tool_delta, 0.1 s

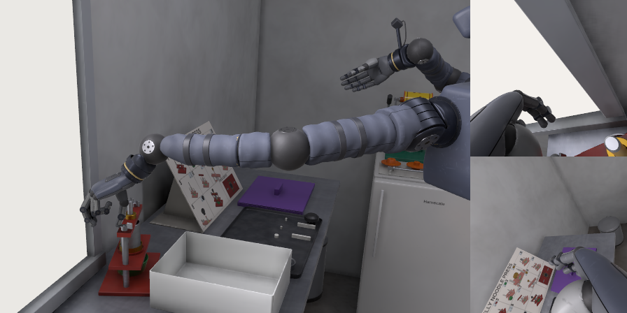R 357 207 1539, -92 38 -6, 6 30 95, 96, tips 15 -12 123, 21 106 124, 4 106 125, -13 107 122, -28 104 102. L -295 517 1100, -8 100 -2, 99 9 13, 42, tips 8 -17 124, 24 -74 125, 6 -75 125, -10 -40 66, -21 -39 60. Base. Camera 711, 1 30 95, 100 -4 0

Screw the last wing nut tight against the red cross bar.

R500501499t500500500 L516513499500500500494t507493501i500500500m500500500r500500500l500500500 B500500500
